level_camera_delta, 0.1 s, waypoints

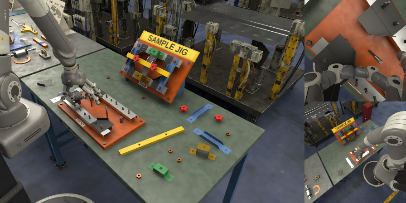R -357 727 986, 6 100 5, 100 -6 1, 0, tips 0 -12 157, 30 96 176, 0 7 159, -30 95 176. Base. Camera 812, 1 60 80, 100 -1 0

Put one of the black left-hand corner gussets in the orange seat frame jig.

R500518499500500501500t500512493i500500500m500479486r500501500 B500500500
